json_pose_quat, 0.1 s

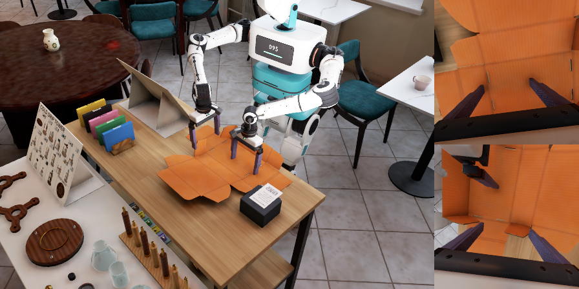R 544 -64 878, -4 1 -100, 99 -11 -5, 128. L 506 131 816, 8 -1 -100, -12 -99 0, 128. Base. Camera 1512 819 1943, -59 -49 -64, -65 76 1
{"right": {"position": [0.544, -0.064, 0.878], "rotation": [0.019, -0.744, -0.667, 0.013], "gripper": 0.128}, "left": {"position": [0.506, 0.131, 0.816], "rotation": [0.001, 0.997, -0.061, 0.039], "gripper": 0.128}, "base": [0.000, 0.000, 0.000]}

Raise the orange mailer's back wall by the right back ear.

{"right": {"position": [0.522, -0.061, 0.892], "rotation": [0.068, -0.739, -0.668, 0.060]}, "left": {"position": [0.505, 0.135, 0.804], "rotation": [-0.019, 0.997, -0.060, 0.038]}}
